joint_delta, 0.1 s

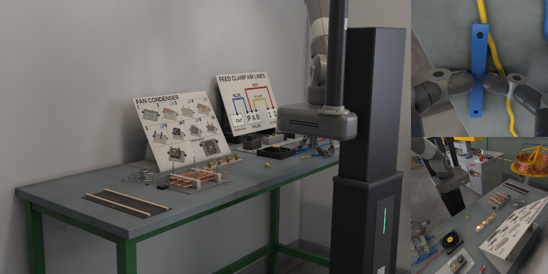R joints 42 40 -17 127 59 21 -110, 313 -352 10, 14 -3 -99, 97 -21 14, 8, tips 0 -19 158, 30 107 171, 0 13 160, -30 108 170. Torso joints 849. Base. Camera -866 1416 466, 72 -67 -18, -68 -73 0

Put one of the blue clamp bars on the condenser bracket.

R500500500500499500500492t500505497i500497501m500489494r500492505 B500500500
